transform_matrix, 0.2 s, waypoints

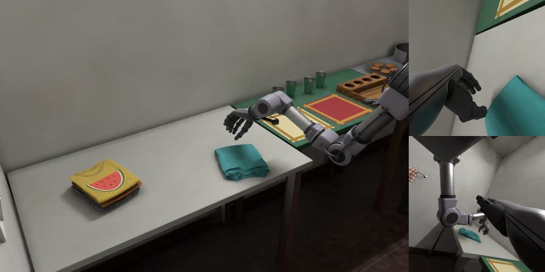R 167 -25 966, 30 70 -65, 47 49 74, 29, tips 55 104 74, 30 143 97, 5 154 102, -20 144 98, -44 122 85. L 630 284 877, 31 45 -84, -82 58 0, 37, tips 15 -20 124, 23 -71 126, 5 -72 125, -13 -73 122, -34 -77 109. Base. Camera -206 1369 1703, 58 -62 -52, -74 -67 -2
right matrix: -0.832 0.467 0.300 0.167 0.525 0.485 0.700 -0.025 0.181 0.739 -0.649 0.966; gripper: 0.029; thumb: 0.055 0.104 0.074; index: 0.030 0.143 0.097; middle: 0.005 0.154 0.102; ring: -0.020 0.144 0.098; little: -0.044 0.122 0.085
left matrix: -0.483 -0.817 0.314 0.630 -0.685 0.576 0.446 0.284 -0.545 0.000 -0.838 0.877; gripper: 0.037; thumb: 0.015 -0.020 0.124; index: 0.023 -0.071 0.126; middle: 0.005 -0.072 0.125; ring: -0.013 -0.073 0.122; little: -0.034 -0.077 0.109
base: 0.000 0.000 0.000

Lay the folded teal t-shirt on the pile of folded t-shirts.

right matrix: -0.832 0.467 0.300 0.167 0.525 0.485 0.700 -0.025 0.182 0.739 -0.649 0.966; index: 0.030 0.143 0.098; middle: 0.005 0.153 0.102
left matrix: -0.481 -0.812 0.329 0.631 -0.685 0.583 0.437 0.283 -0.547 -0.015 -0.837 0.868; gripper: 0.030; thumb: 0.015 -0.027 0.123; index: 0.023 -0.067 0.125; middle: 0.005 -0.070 0.125; ring: -0.013 -0.072 0.122; little: -0.033 -0.072 0.109
